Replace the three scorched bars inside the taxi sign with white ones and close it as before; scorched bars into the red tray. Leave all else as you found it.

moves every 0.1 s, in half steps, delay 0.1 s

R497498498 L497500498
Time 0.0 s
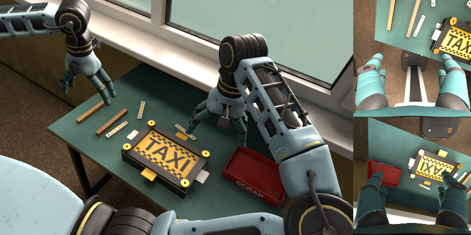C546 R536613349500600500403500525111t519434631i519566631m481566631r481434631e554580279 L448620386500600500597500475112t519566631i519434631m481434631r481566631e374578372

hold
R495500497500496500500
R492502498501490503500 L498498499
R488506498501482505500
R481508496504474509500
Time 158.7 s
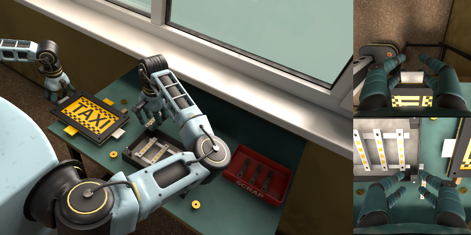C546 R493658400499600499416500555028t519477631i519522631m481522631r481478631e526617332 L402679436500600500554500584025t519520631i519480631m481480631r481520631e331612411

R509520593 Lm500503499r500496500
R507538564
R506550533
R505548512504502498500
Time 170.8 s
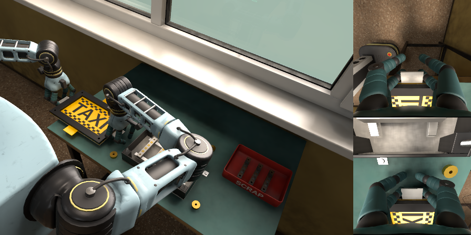C546 R468678394500600500445500416013t519483629i519513627m481524630r481476630e520625337 L402679436500600500554500584025t519520631i519480631m481479631r481520631e331612411

hold
hold
hold
hold
Lr500496499
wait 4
Lm500505498r500495499
hold
hold
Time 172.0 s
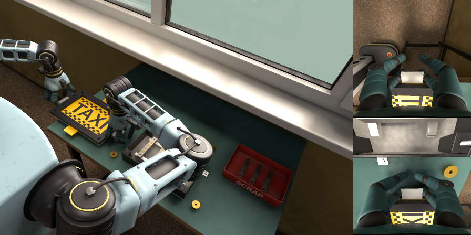C546 R468678394500600500445500416012t519484628i519512627m481524630r481476630e520625337 L402679436500600500554500584025t519520631i519480631m481480631r481521631e331612411

hold
Lm500504499
hold
hold
hold
hold
Lm500503499
hold
hold
hold
Lm500504499
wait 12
Lm500505499
hold
hold
hold
hold
R501490498 L499490497
R501478498 L498478496
R501462498 L498462496
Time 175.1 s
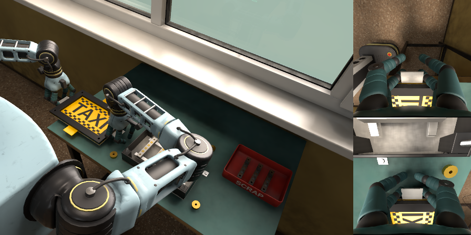C546 R468678394500600500445500416012t519484628i519512627m481524630r481476630e520625337 L402679436500600500554500584025t519520631i519480631m481479631r481521631e331612411

R499444497 L498446496
R500432496 L500432496
R503424495 L500424496
R514430487 L510428490
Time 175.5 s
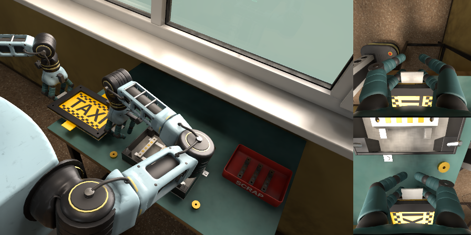C546 R468669394500600501445500416012t519484628i519512627m481524630r481476630e520622338 L402671436500600500554500584025t519520631i519480631m481479631r481521631e330610410

R533444478 L527440481
R558464462 L553458468e540492532
R580482449 L577476454
R594494441 L592488444
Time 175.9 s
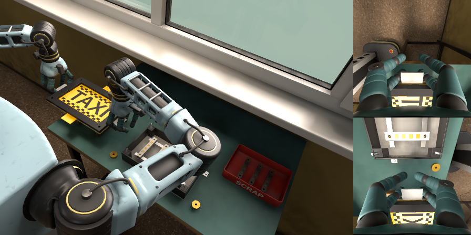C546 R473659391500600501445501416012t519484628i519512627m481523630r481477630e524617335 L406660434500600500554500584025t519520631i519480631m481479631r481521631e332609412

R598498436 L597496438
R598498436 L598498436m500504499
R598498436 L598498436
R598498436 L599498435
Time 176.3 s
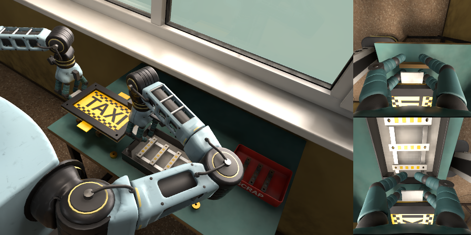C546 R489659381500600501445501416012t519484628i519512627m481522630r481478630e534617319 L422659424499600500554500584025t519520631i519480631m481479631r481521631e346609420

R598500436 L601500436
R598502436 L600502437e606500519
R596504437 L600504437
R596506437 L598506436
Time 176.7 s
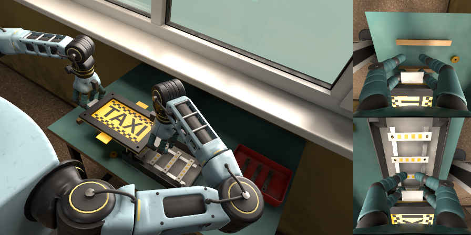C546 R507659370500600501445501416012t519484628i519512627m481522630r481478630e539616301 L440659413499600500554501584025t519520631i519480631m481479631r481521631e365611426

R596508437 L598508436
R596508437 L598508436
R596508437 L598510436
R588508442 L592510440
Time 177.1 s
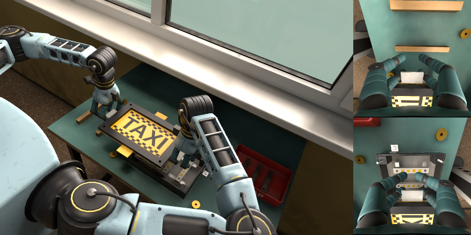C546 R524661359500600501445500416012t519484628i519512627m481522630r481478630e540614284 L458660403499600500554501584025t519520631i519480631m481479631r481521631e385611425

R577506449 L581510447
R557508461 L559510460
R533512478 L534514476
R513512489 L516514488
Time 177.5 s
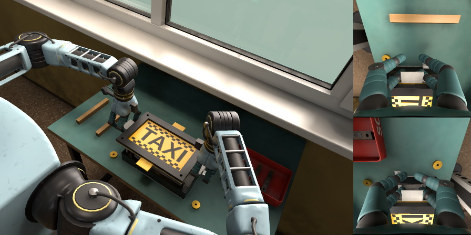C546 R539663350499600501445500416012t519484628i519512627m481522630r481478630e538612273 L472662393499600500554501584025t519520631i519480631m481479631r481521631e401612420

hold
hold
hold
hold
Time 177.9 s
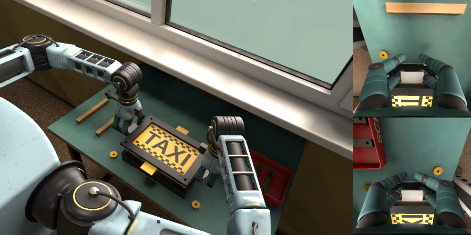C546 R541665349500600500445500416012t519484628i519512627m481522630r481478630e538612272 L475664392500600500554500584025t519520631i519480631m481479631r481521631e403613419

R498502499 L498504499
R498508499 L498508499
R498512499 L500514500
R497514498 L500516500
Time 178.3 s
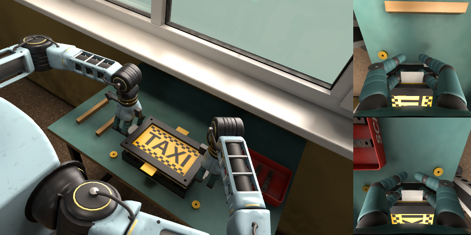C546 R541666349500600500445500416012t519484628i519512627m481522630r481478630e537612272 L475666392500600500554500584025t519520631i519480631m481479631r481521631e403613419

R497516498 L498518499
R496516500 L498518499
R496516500 L497520498
R496516500 L497520498
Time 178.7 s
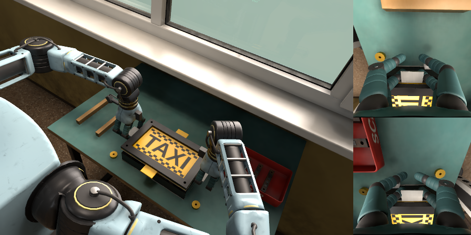C546 R541669349500600500445500416012t519484628i519512627m481522630r481478630e537612272 L475669392500600500554500584025t519520631i519480631m481479631r481521631e403615419

R496516500 L497520498
R498514499500500500500 L498518499
R498508499
L498504499
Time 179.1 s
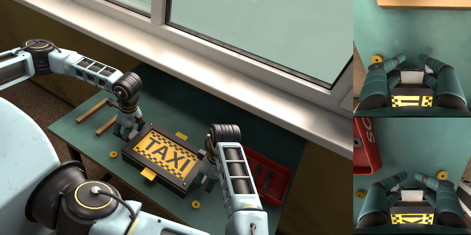C546 R541673349500600500445500417012t519484628i519512627m481522630r481478630e537613272 L475673392500600500554500584025t519520631i519480631m481479631r481521631e403616419

hold
hold
Rt500498501i500502501m500493498r500508498 Lt500512500i500488500m500490499r500510499
Rt500491502i500511503m500501500r500499500 Lt500516500i500484500m500484499r500516499
Rt500484502i500520503m500511501r500489501 Lt500513500m500483499r500517499
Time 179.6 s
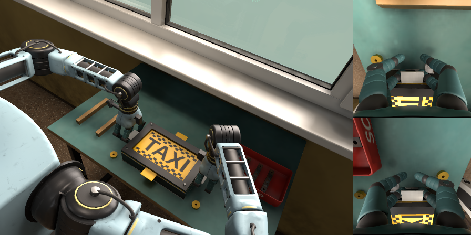C546 R541673349500600500445500416014t519482629i519513628m481521630r481478630e537613272 L475673392500600500554500584036t519527631i519474631m481476631r481524631e403617419

Rt500483502i500521503m500514501r500486501 Lm500491500r500510500
Rm500513501r500487501 Li500497500r500503501
Rm500507500r500493500
Rm500503500 Lm500500501
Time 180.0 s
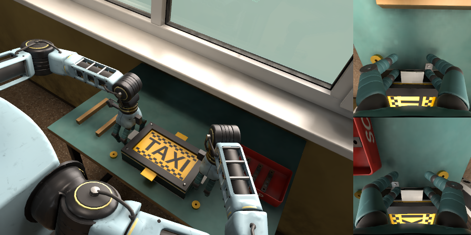C546 R541673349500600500445500416053t519465631i519534631m481534631r481465631e537613272 L475673392500600500554500584055t519536631i519464631m481464630r481536631e403617419

hold
R497484498 L497484501
R497460498 L497458501
R497434498500498500500 L497430498500502500500
R497420498500492500500 L497414498500506500500
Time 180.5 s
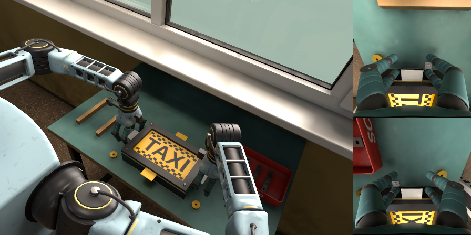C546 R541670349500600500445500416055t519464631i519536631m481536631r481464631e537613272 L475671392500600500554500584055t519536631i519464631m481464631r481536631e403616419

R496426491500472500500 L492422493500524500500
R492450482500440500500 L486446485500554500500
R488474472500412500500 L477472475500586500500
R485490466500390500500 L471490470500608500500
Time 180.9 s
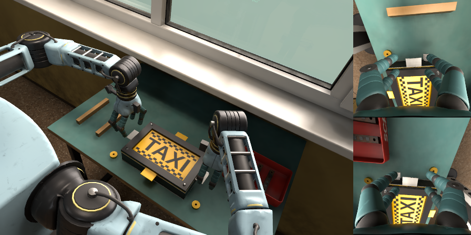C546 R540658347500600501459501409055t519464631i519536631m481536631r481464631e537610271 L474658391500600500565500576056t519536631i519464631m481464631r481536631e403610420

R484496463500380500500 L466498467500620500500
R483500461500376500500 L466500467500626500500
R483500461498376499500 L467500465500628500500
R482500462500376500500 L467500465500628500500
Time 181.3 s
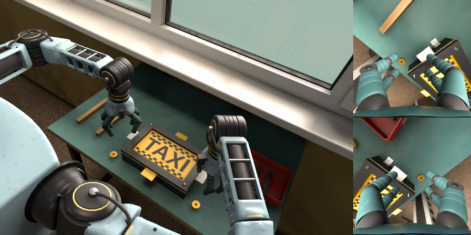C546 R538657341500600501527501404055t519464631i519536631m481536631r481464631e535608264 L469657386500600500599500516056t519536631i519464631m481464631r481536631e401609420

R484500463500374500500 L467500465500628500500
R484500463500374500500 L466500467500626500500
R485500462500376500500 L466502467500626500500
R483504461500378500500e480490466 L466506467499624502500
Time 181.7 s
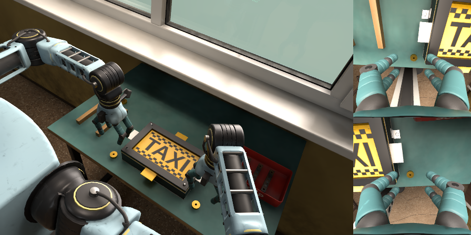C546 R536657334500600501586500449055t519464631i519536631m481536631r481464631e532605258 L464657380501600500581500442056t519536631i519464631m481464631r481536631e400609421

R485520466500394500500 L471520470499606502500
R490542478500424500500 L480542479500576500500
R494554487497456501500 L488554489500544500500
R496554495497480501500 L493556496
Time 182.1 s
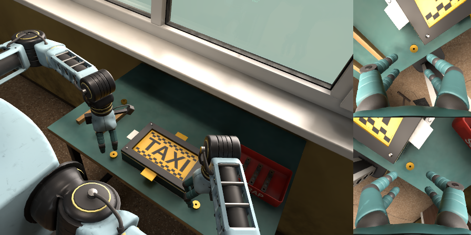C546 R533661329500600501599500512055t519464631i519536631m481536631r481464631e528604252 L459660374500600500529500404056t519536631i519464631m481464631r481536631e399611421

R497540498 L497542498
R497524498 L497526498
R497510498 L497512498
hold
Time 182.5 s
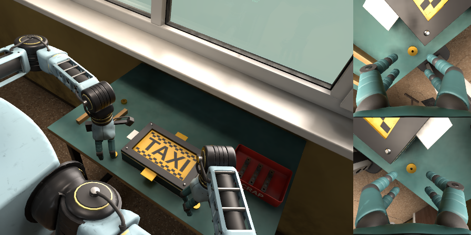C546 R533669328499600500598501520055t519464631i519536631m481536631r481464631e528604252 L459668374500600500521500402056t519536631i519464631m481464631r481536631e399615421

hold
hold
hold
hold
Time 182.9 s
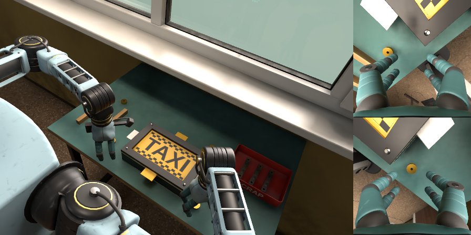C546 R533669328499600500598501520055t519464631i519536631m481536631r481464631e528604252 L459669374500600500521500402056t519536631i519464631m481464631r481536631e398615421

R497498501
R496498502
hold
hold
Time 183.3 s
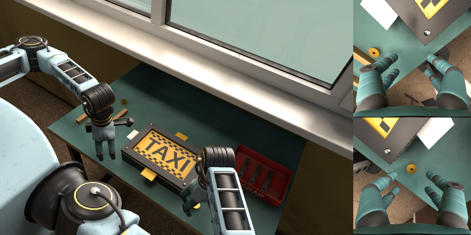C546 R533669328499600500598501520055t519464631i519536631m481536631r481464631e528604253 L459669374500600500521500402056t519536631i519464631m481464631r481536631e398615421

hold
L498470499t500495500i500505500m500505500r500495500
L497442501500498500500
L499430506500482500500t500495500i500505500m500505500r500495500
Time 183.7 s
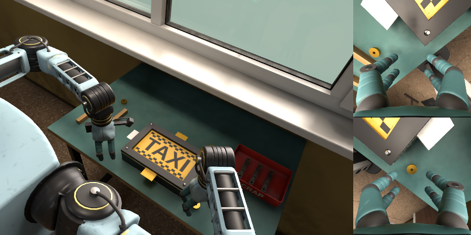C546 R533669328500600500598501520055t519464631i519536631m481536631r481464631e528604253 L458668374500600500521500402054t519535631i519465631m481465631r481535631e398615421

L499440513500460500500t500496500i500505500m500505500r500495500
L501462523500424500500t500490498i500516497m500516497r500484497
L502480533500396500500t500498500i500503500m500503500r500498500
L502494540500376500500m500499500r500501500
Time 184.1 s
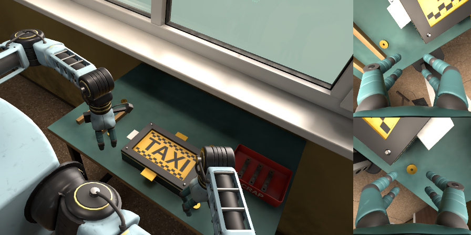C546 R533669328499600500598501520055t519464631i519536631m481536631r481464631e528604253 L459657376500600500542500409038t519528631i519473631m481473631r481527631e398610422

L504498541500368500500i500495501
L501500542500366500500
L501500542500366500500
L501502542500366500500
